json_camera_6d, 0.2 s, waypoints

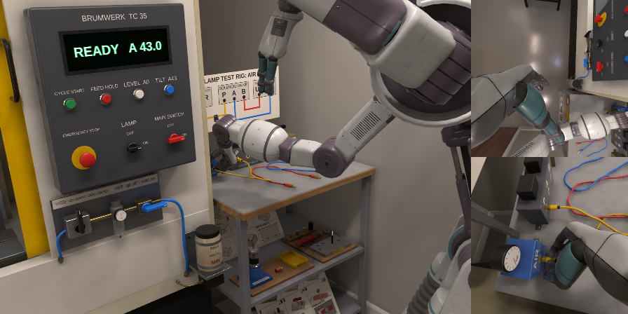R -99 54 1900, -65 62 43, 74 38 56, 0, tips 24 43 132, 28 70 136, 9 56 79. L 103 -241 1205, 10 43 90, 36 -86 37, 119, tips 21 14 152, 30 -130 154, 6 -130 154. Base. Camera 645, -5 -95 -29
{"right": {"position": [-0.099, 0.054, 1.900], "rotation": [-0.187, -0.687, 0.703, 0.735, 0.377, 0.563], "gripper": 0.000, "thumb": [0.024, 0.043, 0.132], "index": [0.028, 0.070, 0.136], "middle": [0.009, 0.056, 0.079]}, "left": {"position": [0.103, -0.241, 1.205], "rotation": [-0.929, -0.286, 0.236, 0.358, -0.858, 0.369], "gripper": 0.119, "thumb": [0.021, 0.014, 0.152], "index": [0.030, -0.130, 0.154], "middle": [0.006, -0.130, 0.154]}, "base": [0.000, 0.000, 0.000]}

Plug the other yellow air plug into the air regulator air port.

{"right": {"position": [-0.100, 0.054, 1.902], "rotation": [-0.185, -0.686, 0.704, 0.736, 0.378, 0.562], "gripper": 0.000, "thumb": [0.028, 0.059, 0.124], "index": [0.030, 0.053, 0.125], "middle": [0.009, 0.056, 0.078]}, "left": {"position": [0.103, -0.241, 1.206], "rotation": [-0.929, -0.286, 0.236, 0.358, -0.858, 0.369], "gripper": 0.119, "thumb": [0.021, 0.013, 0.152], "index": [0.030, -0.130, 0.154], "middle": [0.006, -0.130, 0.154]}, "base": [0.000, 0.000, 0.000]}
